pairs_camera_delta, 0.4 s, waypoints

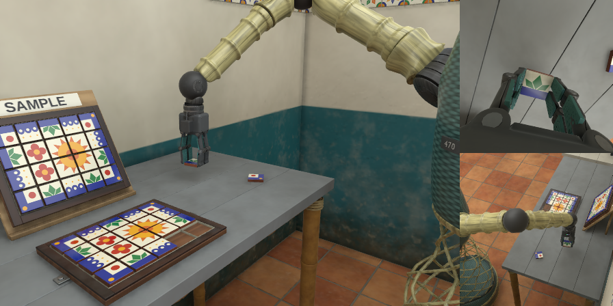R -113 17 1141, -1 96 27, 88 13 -46, 49. Base. Camera 410, -1 -96 -28

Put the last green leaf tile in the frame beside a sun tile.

position x=+2 y=+35 z=-120 rotation rx=-1.0 ry=-24.1 rz=-5.8 grip=-8 | base forward=+0 left=+0 turn_left=+0.0
